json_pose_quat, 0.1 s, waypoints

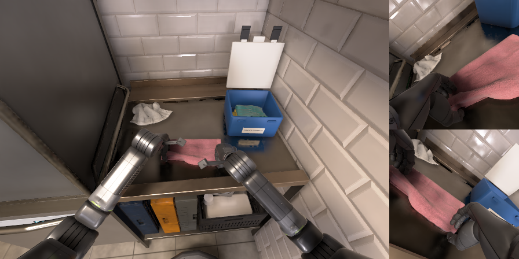R 453 -145 879, 15 5 -99, 99 -7 14, 16, tips 15 31 124, 20 63 125, 4 62 125, -13 58 122, -27 60 109. L 517 70 883, 0 -5 -100, -100 7 0, 47, tips 15 -15 124, 22 -77 126, 4 -78 125, -13 -79 122, -27 -81 109. Base. Head -6 46. Camera 71 -8 1476, 69 -7 -72, -10 -100 0
{"right": {"position": [0.453, -0.145, 0.879], "rotation": [0.034, 0.729, 0.681, 0.069], "gripper": 0.016, "thumb": [0.015, 0.031, 0.124], "index": [0.020, 0.063, 0.125], "middle": [0.004, 0.062, 0.125], "ring": [-0.013, 0.058, 0.122], "little": [-0.027, 0.060, 0.109]}, "left": {"position": [0.517, 0.070, 0.883], "rotation": [0.019, 0.681, -0.732, 0.018], "gripper": 0.047, "thumb": [0.015, -0.015, 0.124], "index": [0.022, -0.077, 0.126], "middle": [0.004, -0.078, 0.125], "ring": [-0.013, -0.079, 0.122], "little": [-0.027, -0.081, 0.109]}, "base": [0.000, 0.000, 0.000], "head": [-0.098, 0.798]}

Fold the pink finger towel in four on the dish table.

{"right": {"position": [0.454, -0.145, 0.879], "rotation": [0.033, 0.729, 0.681, 0.069], "gripper": 0.015, "index": [0.020, 0.062, 0.125], "ring": [-0.013, 0.059, 0.122], "little": [-0.027, 0.061, 0.110]}, "left": {"position": [0.521, 0.070, 0.881], "gripper": 0.049, "index": [0.021, -0.078, 0.125], "middle": [0.004, -0.080, 0.126]}, "head": [-0.083, 0.800]}
